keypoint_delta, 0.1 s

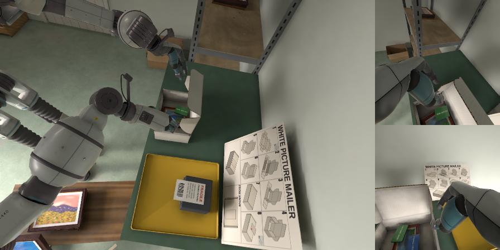R 8 657 391, 40 83 38, 83 -16 -54, 20, tips 21 30 153, 22 86 155, 9 55 93. L 58 632 629, 49 77 -41, -30 -29 -91, 20, tips 21 -30 154, 22 -87 155, 9 -55 93. Base. Camera 1692, 11 86 50, 99 -12 0

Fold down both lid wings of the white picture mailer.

R502498502513495500500501496i500500500m500500501 L500501500501500505499498497i499499500m500501500 B500500500
